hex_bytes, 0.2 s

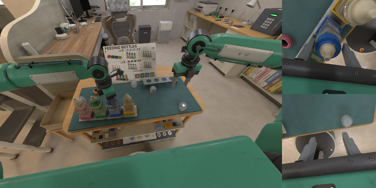R 205 348 364, 0 100 1, 99 0 16, 61. L -166 423 315, -1 100 1, 55 1 -84, 63. Base. Camera 1287, 0 76 64, 100 0 0

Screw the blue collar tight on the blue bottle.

8008008008008008007298008018057F28052456CE800800800
